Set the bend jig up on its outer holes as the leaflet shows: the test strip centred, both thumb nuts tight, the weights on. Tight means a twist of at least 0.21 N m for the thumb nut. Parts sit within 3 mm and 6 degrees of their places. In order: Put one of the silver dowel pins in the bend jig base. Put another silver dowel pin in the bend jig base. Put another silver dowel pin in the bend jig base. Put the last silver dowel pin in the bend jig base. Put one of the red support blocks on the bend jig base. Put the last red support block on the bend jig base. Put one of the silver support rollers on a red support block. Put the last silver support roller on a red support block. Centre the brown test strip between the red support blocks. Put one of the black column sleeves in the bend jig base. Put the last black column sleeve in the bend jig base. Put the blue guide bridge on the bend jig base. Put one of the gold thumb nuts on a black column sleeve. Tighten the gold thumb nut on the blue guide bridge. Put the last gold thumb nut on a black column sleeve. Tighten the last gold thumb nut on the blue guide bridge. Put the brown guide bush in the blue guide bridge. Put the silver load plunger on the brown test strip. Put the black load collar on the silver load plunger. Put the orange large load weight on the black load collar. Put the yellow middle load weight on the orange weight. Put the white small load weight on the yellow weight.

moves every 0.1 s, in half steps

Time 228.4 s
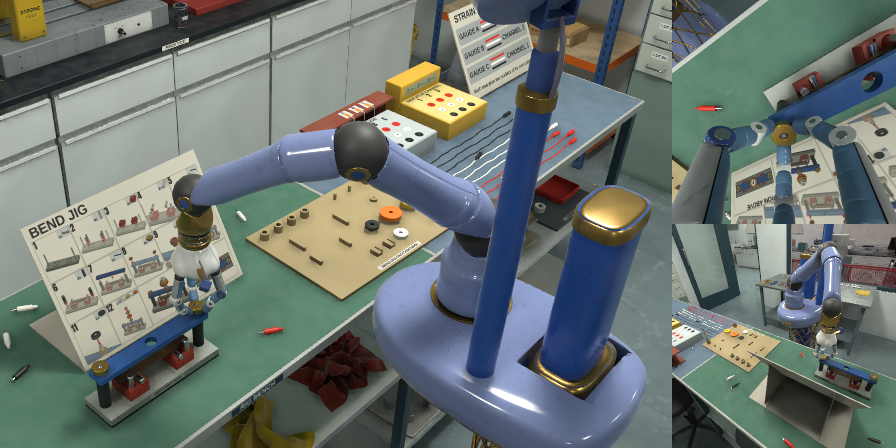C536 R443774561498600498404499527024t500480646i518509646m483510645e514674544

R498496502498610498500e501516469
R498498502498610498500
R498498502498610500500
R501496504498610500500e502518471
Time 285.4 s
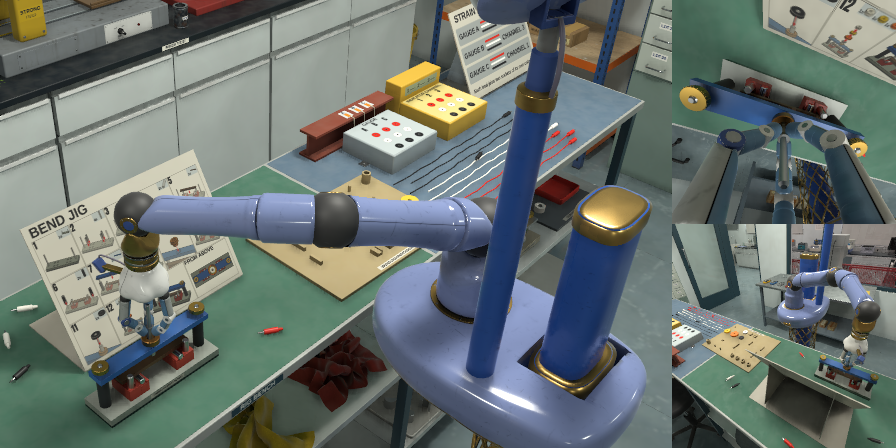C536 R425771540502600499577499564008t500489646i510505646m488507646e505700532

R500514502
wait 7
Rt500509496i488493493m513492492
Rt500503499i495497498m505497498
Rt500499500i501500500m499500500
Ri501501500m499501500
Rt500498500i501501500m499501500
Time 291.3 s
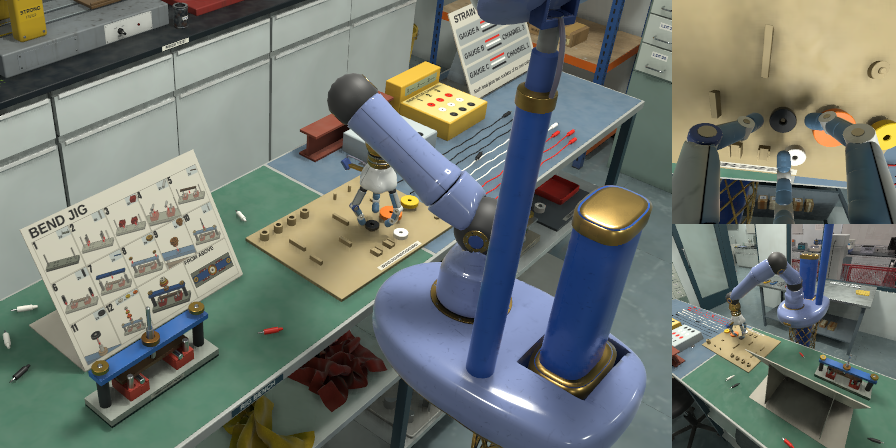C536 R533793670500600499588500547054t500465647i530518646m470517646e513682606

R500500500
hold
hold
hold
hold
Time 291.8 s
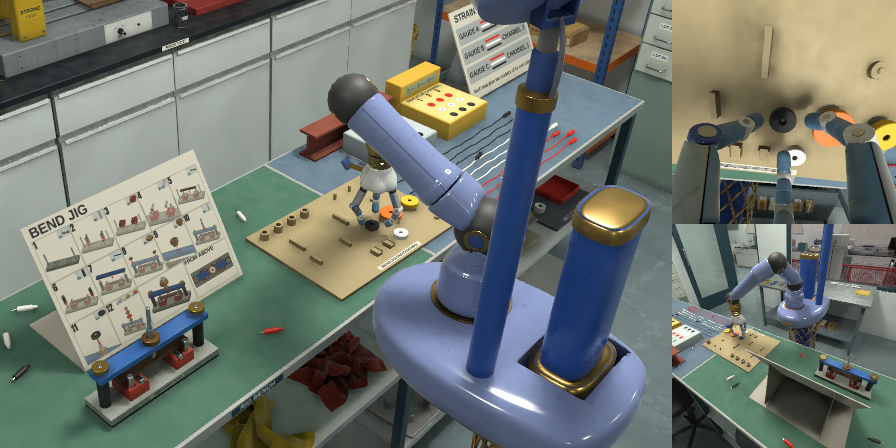C536 R533793670500600500588500547054t500465647i530518646m470517646e513682606

R494512501t500505500i496498500m504498500
R491524504
R493526504t500505500i496498500m504498500
R498522500t500505500i496498500m504498500
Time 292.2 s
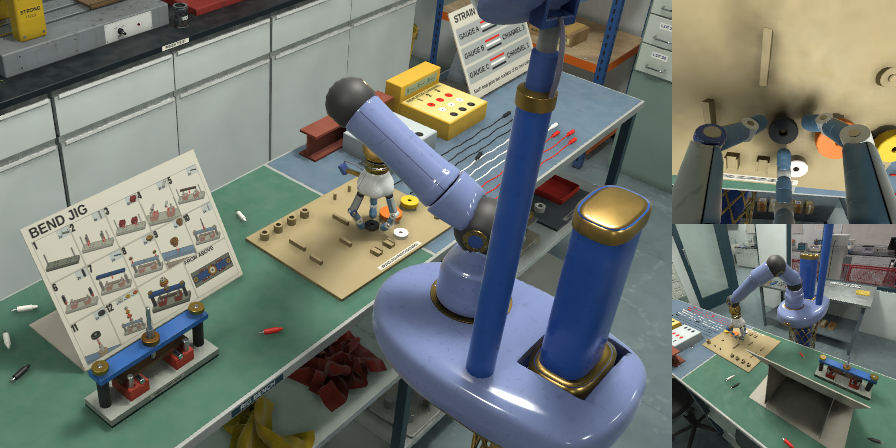C536 R532797670500600500589500547045t500470646i527516646m474515646e512685607

R500514498t500505500i496498500m504498500
Rt500505500i496498500m504498500
R500500500t500505500i496498500m504498500
Rt500505500i496497500m504498500
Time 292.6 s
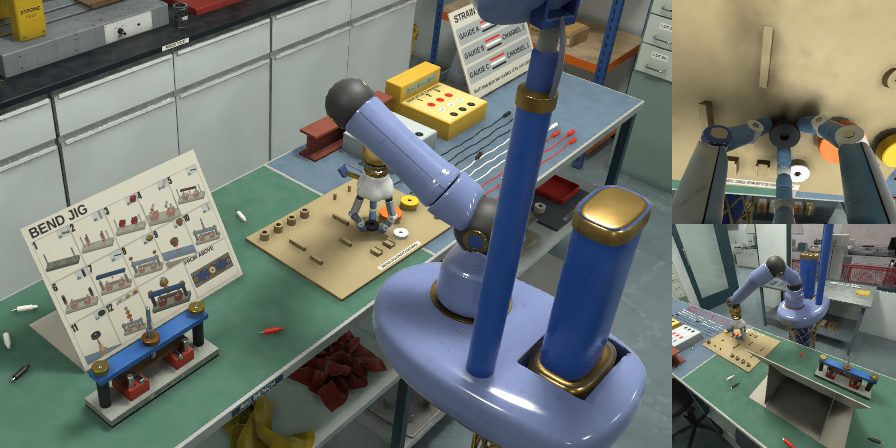C536 R532798670500600500589500547034t500476647i522513646m478513646e512686608

Rt500505500m504498500
Rt500501500i499499500m501499500
Rt500505497i493496497m507496497
Rt500510495i487492494m513492494
R500496500t500513494i484490492m516490492
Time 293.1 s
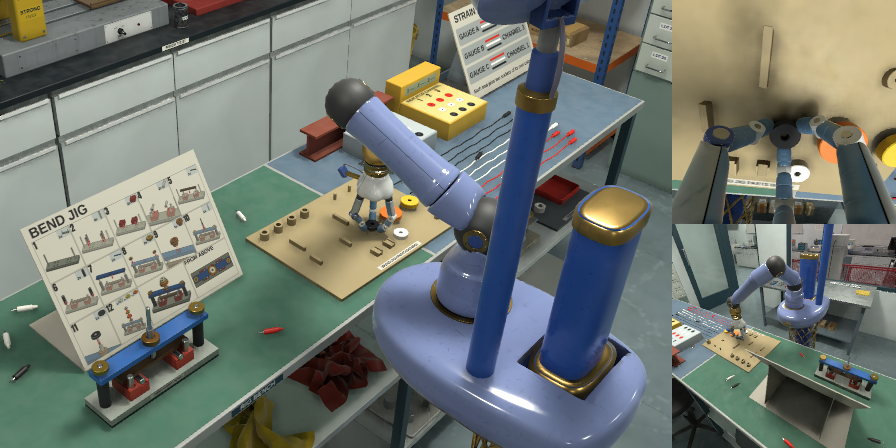C536 R532798670500600500589500547030t500478646i520512646m480512646e512686608

R494472493500498500500
R483450479500494500500
R458450450500488500500e493460434
R435462422500484500500e489462412
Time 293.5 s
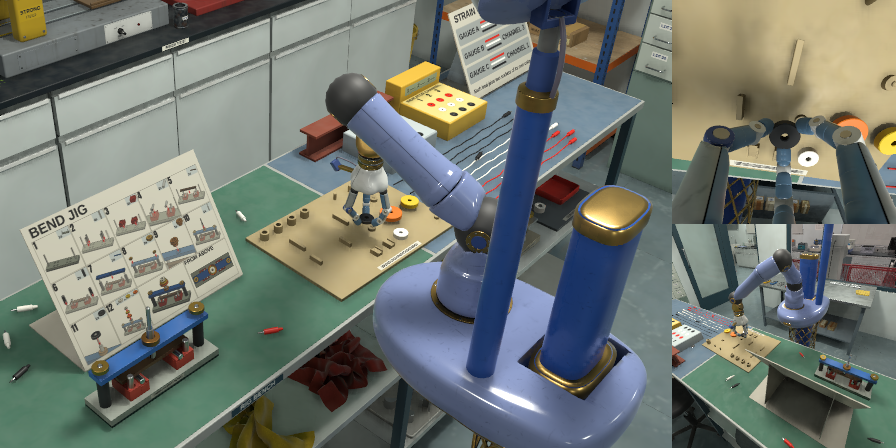C536 R527790665500600500586500551030t500478646i520512646m480511646e512680600

R424468406500478500500e492462401
R421468403500474500500e500462402
R419470403498472500500e507466404
R419470403498470500500e512472409
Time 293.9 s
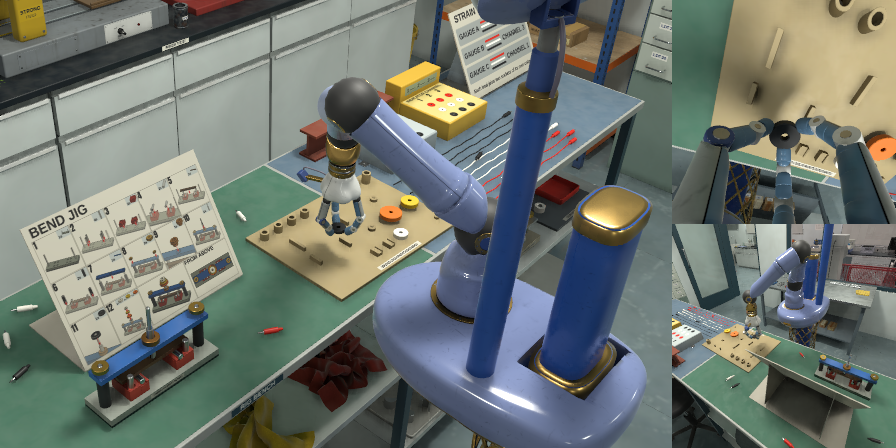C536 R508783642500600501574500568030t500478646i520512646m480511646e512671579

R418470401498468500500
R420468401498466498500
R421468403498466498500
R419470403498464500500
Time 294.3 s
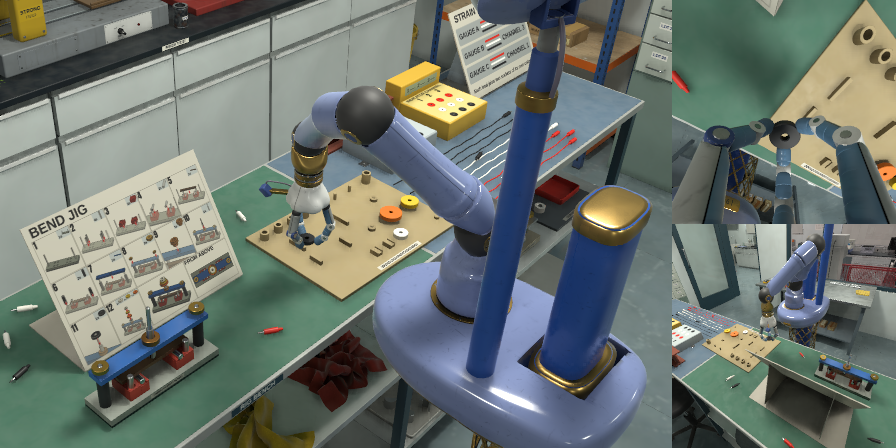C536 R491776621500600501554499584030t500478646i520512646m480511646e517666561

R419470403498462500500e523492437
R421468403498462500500e520498442
R421470403498464500500
R419470403498464500500
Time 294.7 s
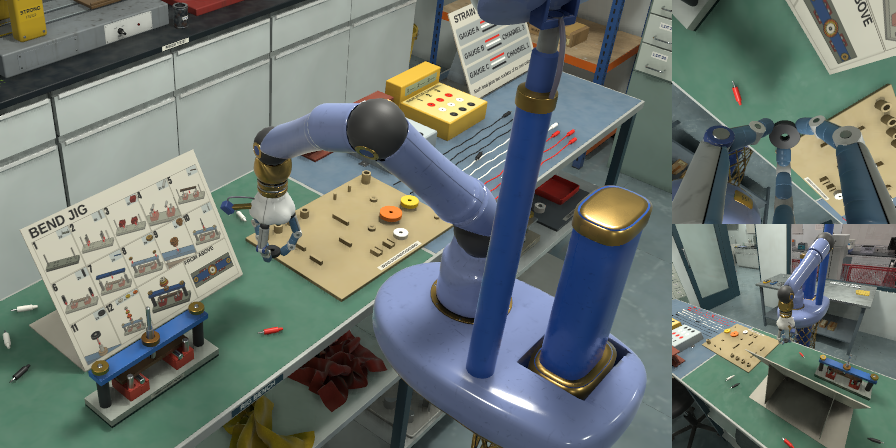C536 R474769599501600500529500596030t500478646i520512646m480511646e521665548

R419468403498462500500
R419468403500462502500
R419468403500464502500e497518468
R421470403498466500500m516492492e490524472
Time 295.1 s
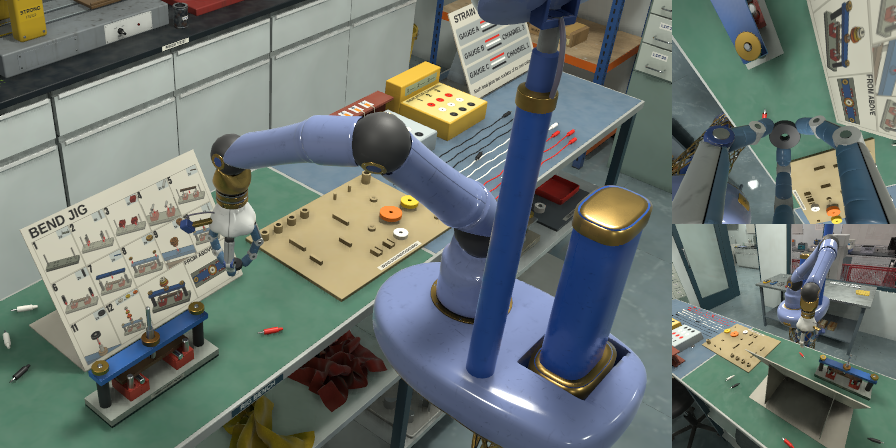C536 R456762578500600501501499600030t500478646i520512646m480511646e522668541

R421470403498468500500e483526479
R419470403498470500500e478530484
R418468401498470500500e471538488
R419470403498472500500
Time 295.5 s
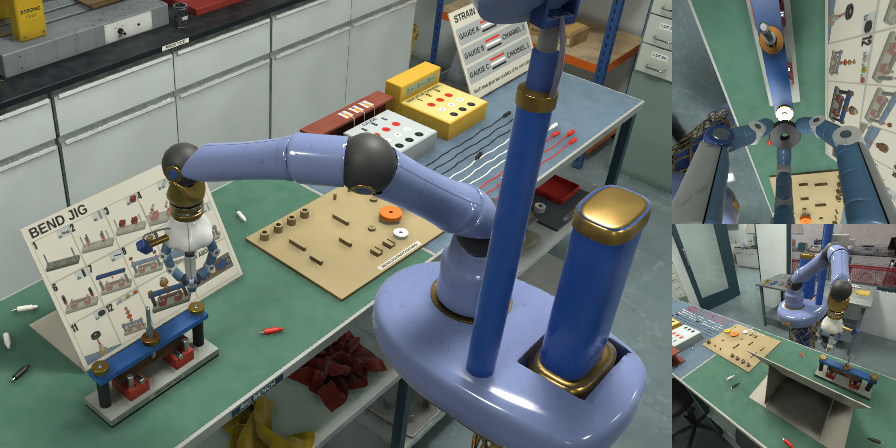C536 R439755557501600501478500598029t500478646i520512646m480512646e517675537

R422470407498478502500
R430476415498482502500
R447494438498486502500
R467512464
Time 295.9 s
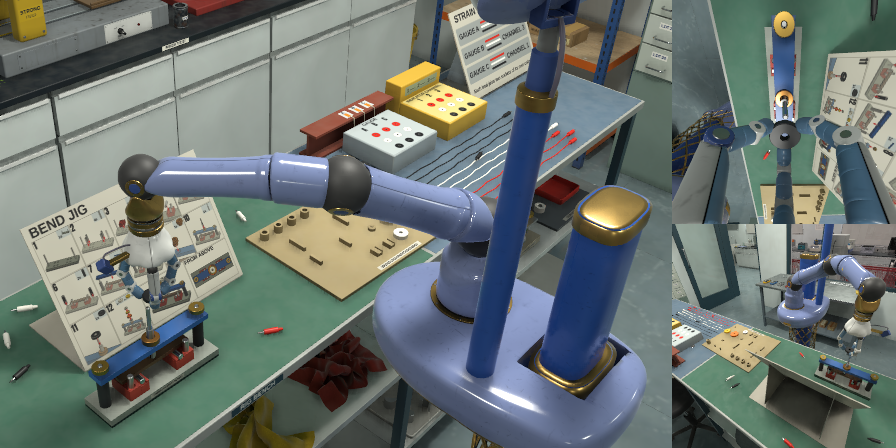C536 R427752542501600501467499594029t500478646i520512646m480512646e508686538

R484514485498498500500
hold
hold
R500498500498500502500
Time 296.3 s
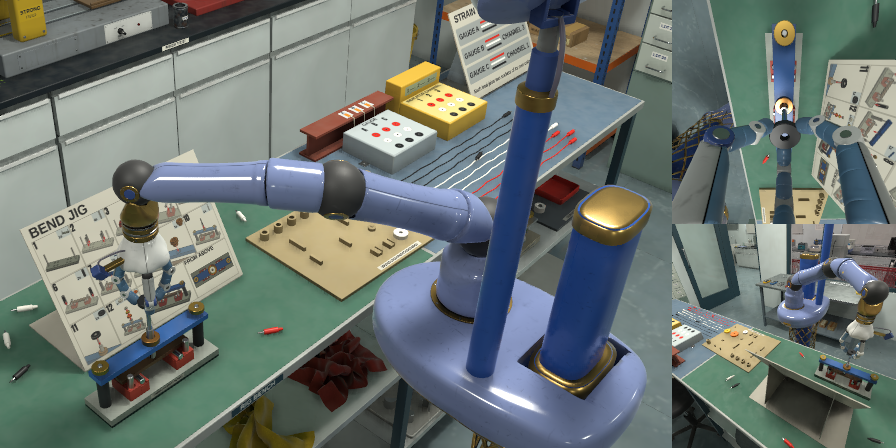C536 R425754540501600500466500594029t500478646i520512646m480512646e507689539

hold
hold
hold
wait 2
R500506500
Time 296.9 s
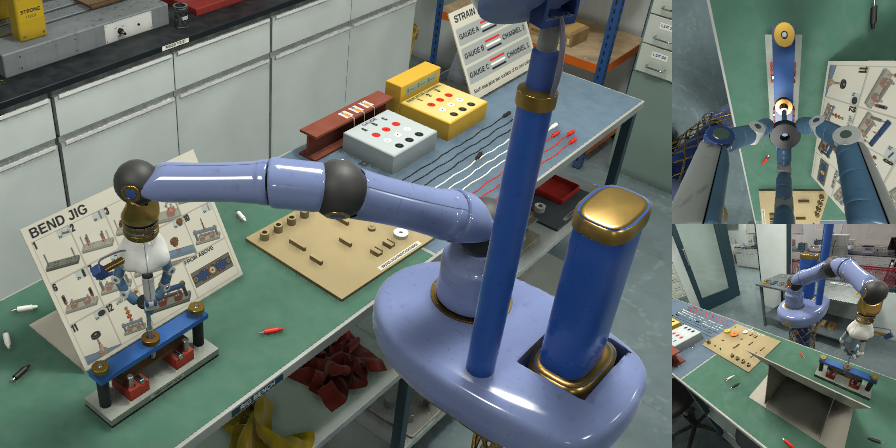C536 R425754540500600500466500594029t500478646i520512646m480512646e507688538

R500512500498500500500
R500516500
R500516502
R500522502
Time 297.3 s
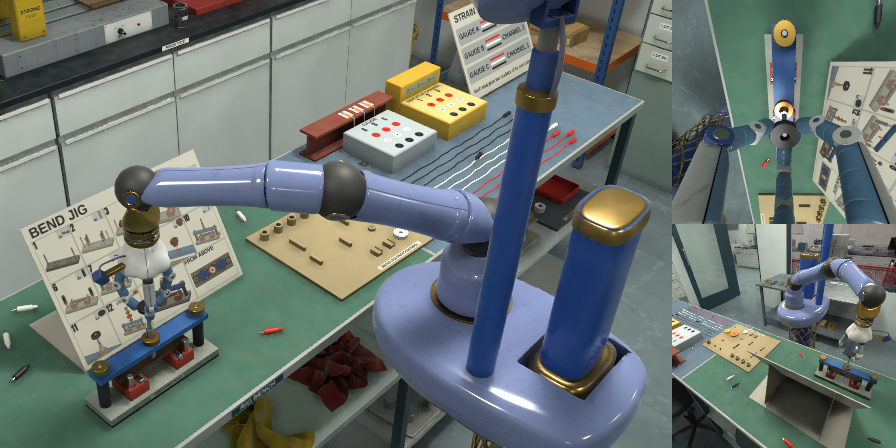C536 R425758540500600499466501594029t500478646i520512646m480512646e507689538

R500530500
R500540500
R500546500i485492493m514491493
R500538500e499518488
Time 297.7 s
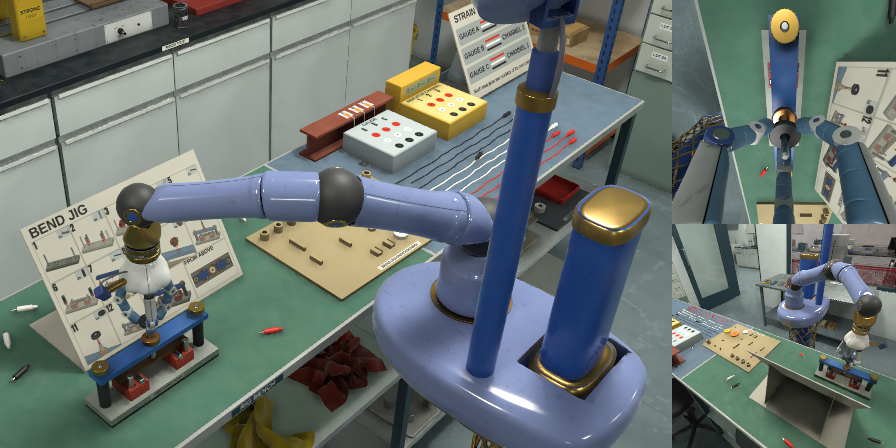C536 R425765540500600499466501594029t500478646i520512646m480511646e506692537

R502526500
R502514500500500502500
R500504500
hold
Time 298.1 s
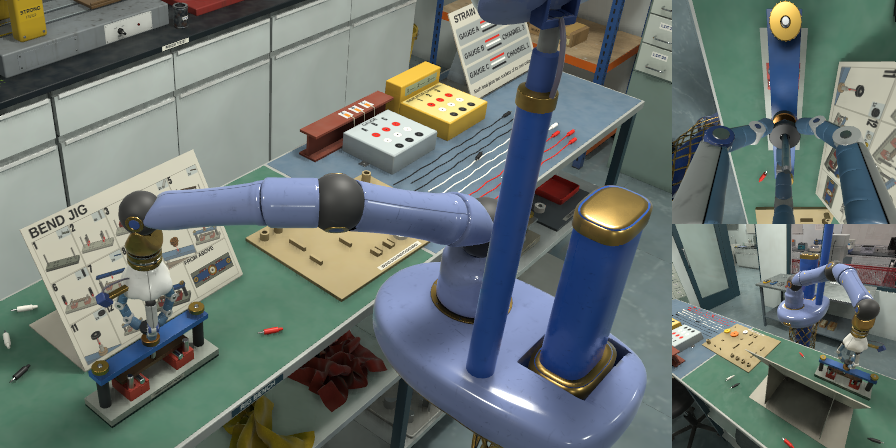C536 R425769540499600499466500594029t500478646i520512646m480511646e506693535

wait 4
Rt500506498i493495497m508496497
Rt500499500i499500500m501500500
Ri501500500m499500500
Rt500499500i501501500m499501500
Rt500498500i502501500m498501500
Rt500497500i502501500m498501500
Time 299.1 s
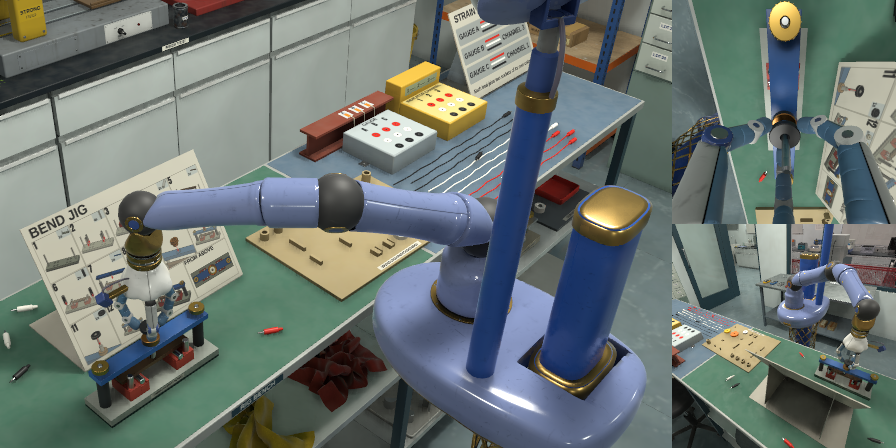C536 R425769540499600499466500594034t500476646i522513646m478512646e506693535

Rt500490500i508504500m493504500
Rt500486500i512507500m489507500
Rt500483500i515509500m485509500
Rt500488500i511506500m489507500
